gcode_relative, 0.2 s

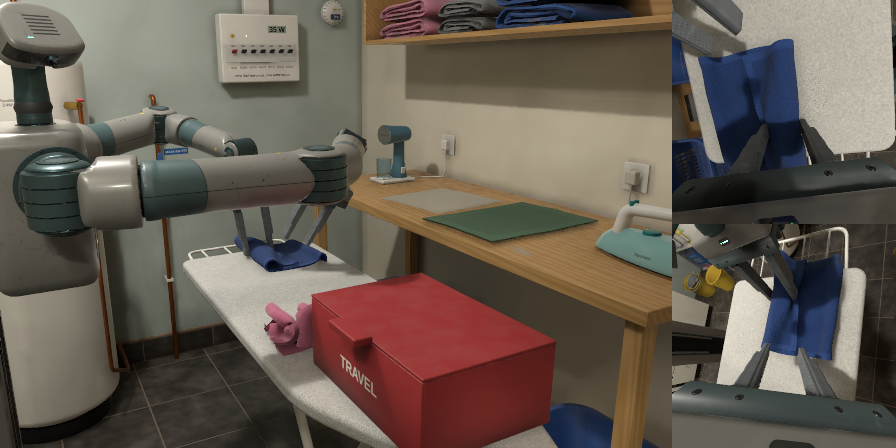R 605 60 960, -40 31 -86, 91 0 -42, 51. L 550 202 900, 9 -13 -99, -100 0 -9, 57. Base. Camera 38 -1261 1369, 44 86 -25, 89 -46 -2

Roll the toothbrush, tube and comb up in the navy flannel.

T2 G91 G1 X0.0 Y0.0 Z0.0 A0.0 B0.0 C0.0 S53.3
